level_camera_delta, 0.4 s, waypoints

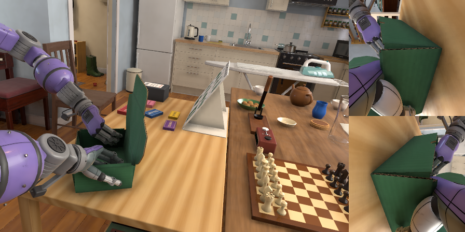R -113 418 572, 77 61 18, -24 3 97, 29, tips 16 25 124, 21 71 126, 4 67 125, -13 64 122. L -163 417 777, 76 62 22, -28 0 96, 5, tips 13 -33 125, 21 -53 123, 4 -53 124, -12 -53 122. Base. Camera 1230, 4 36 93, 99 -11 0

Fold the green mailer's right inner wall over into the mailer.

R502503501500501499499t500500500i500500500m500500500r500500500 L501509498503498497495t504482494i500501500m500501500r500501499 B500500500
